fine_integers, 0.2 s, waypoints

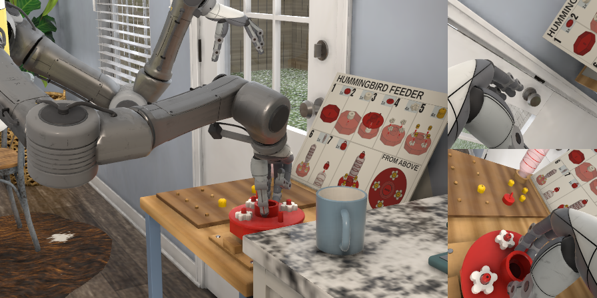R 618 -354 86, -1 0 -100, 51 86 0, 38, tips 14 24 134, 26 79 136, 7 78 135, -11 47 60. L 698 212 312, 18 27 -95, -98 3 -18, 104, tips 9 10 133, 25 -112 135, 6 -113 135, -11 -113 131. Base. Camera 280 -1519 508, 21 95 -25, 98 -22 -1
61755,-35403,8649,-8209,-30176,6,3833,1424,2419,13398,2574,7920,13563,657,7825,13498,-1065,4691,6030,69833,21217,31222,-19842,20007,858,10370,877,991,13309,2491,-11246,13485,647,-11255,13531,-1138,-11321,13130,0,0,0

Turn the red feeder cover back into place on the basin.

61755,-35403,8049,-8216,-30179,14,2427,1620,5186,12591,2361,6373,13235,645,6491,13081,-1064,4697,6029,69750,21133,31225,-19899,20060,818,10370,877,989,13310,2492,-11246,13485,647,-11254,13532,-1139,-11321,13130,28,20,10
